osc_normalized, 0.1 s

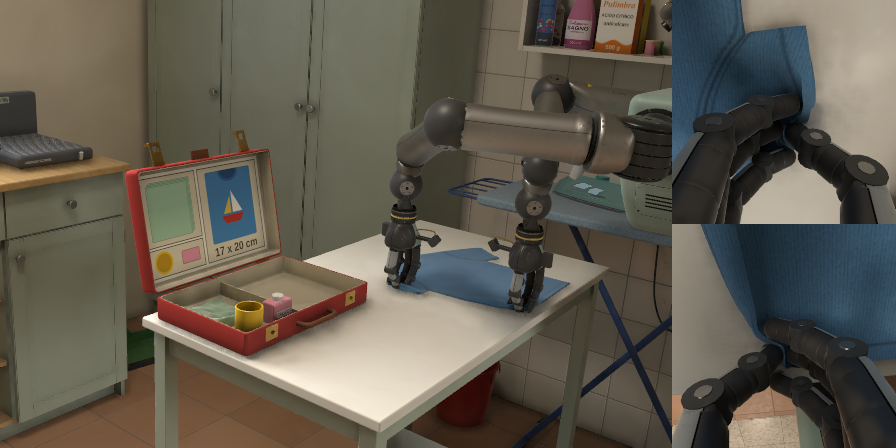R 305 136 20, 1 -4 -100, 0 -100 4, 1, tips 0 -9 146, 23 -4 144, 0 9 148, -23 -7 143. L 579 218 20, 0 -2 -100, -1 100 -2, 0, tips 0 10 145, 23 1 144, 0 -8 147, -23 4 144. Base. Camera -353 1699 662, 58 -76 -28, -78 -62 6

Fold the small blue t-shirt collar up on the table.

[0.000, -0.001, 0.007, 0.000, 0.000, 0.000, 1.00, 0.000, 0.000, 0.000, 0.000, 0.000, 0.000, 0.000, 0.000, 0.000, 0.000, 0.000, 0.000, -0.002, -0.004, 0.022, 0.000, 0.000, 0.000, 1.00, 0.000, 0.000, 0.000, 0.000, 0.000, 0.000, 0.000, 0.000, 0.000, 0.000, 0.000, 0.000, 0.000, 0.000, 0.000]
